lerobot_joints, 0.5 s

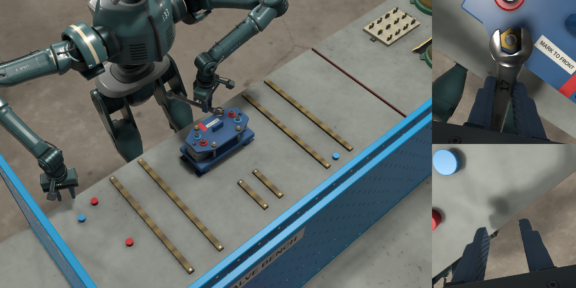R joints 63 104 -97 117 -100 58 43, 246 -487 852, 0 0 -100, -45 -89 0, 35. L joints 107 27 -117 128 91 -66 121, 309 76 948, 1 -1 -100, 40 -92 1, 20. Torso joints 427. Base. Camera 1289 -698 2364, -47 39 -80, 64 77 0
{"right_j1.pos": 63.2, "right_j2.pos": 104.1, "right_j3.pos": -97.3, "right_j4.pos": 117.1, "right_j5.pos": -100.5, "right_j6.pos": 57.6, "right_j7.pos": 42.7, "right_grip.pos": 32, "left_j1.pos": 107.2, "left_j2.pos": 26.8, "left_j3.pos": -116.6, "left_j4.pos": 128.3, "left_j5.pos": 90.5, "left_j6.pos": -65.7, "left_j7.pos": 121.3, "left_grip.pos": 19, "t1.pos": 426.7, "forward.pos": 0.0, "left.pos": 0.0, "turn_left.pos": 0.0}

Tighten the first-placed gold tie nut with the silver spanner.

{"right_j1.pos": 63.2, "right_j2.pos": 104.2, "right_j3.pos": -97.3, "right_j4.pos": 117.3, "right_j5.pos": -100.6, "right_j6.pos": 57.6, "right_j7.pos": 42.8, "right_grip.pos": 32, "left_j1.pos": 107.3, "left_j2.pos": 28.3, "left_j3.pos": -116.9, "left_j4.pos": 129.9, "left_j5.pos": 90.0, "left_j6.pos": -66.3, "left_j7.pos": 112.2, "left_grip.pos": 0, "t1.pos": 426.7, "forward.pos": 0.1, "left.pos": 0.0, "turn_left.pos": 0.0}
